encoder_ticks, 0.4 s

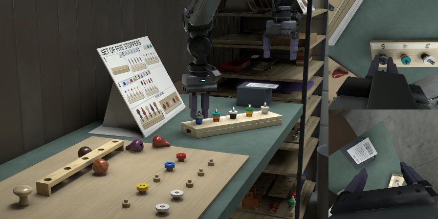R joints 105 65 -125 124 -69 -7 71, 360 -330 202, 0 0 -100, -96 26 0, 94. L joints 77 12 -112 70 -63 -4 102, 506 80 64, 0 0 -100, -74 -68 0, 26. Torso joints 688. Base. Camera -46 1482 439, 42 -88 -23, -90 -43 -1
3238,2789,624,3462,1269,1970,2859,94,2921,2188,778,2849,1332,2001,3210,26,688,0,0,2048

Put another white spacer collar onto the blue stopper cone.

3240,2790,625,3463,1267,1971,2860,94,2921,2186,775,2848,1335,2002,3210,38,686,0,0,2048
